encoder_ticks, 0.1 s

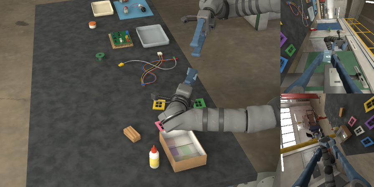R joints 55 45 -44 123 -123 58 -97, 542 -28 1144, 46 81 -35, -22 -28 -93, 40. L joints 71 24 -68 43 -67 126 -59, 583 72 1084, -46 -89 0, -18 9 98, 28. Camera 888 1160 1852, -8 -80 -60, -99 14 -5
2672,2560,1553,3452,651,2712,944,40,2857,2317,1275,2540,1288,3476,1379,28

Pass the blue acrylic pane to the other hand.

2674,2548,1544,3444,638,2711,947,40,2795,2327,1337,2613,1391,3377,1537,22
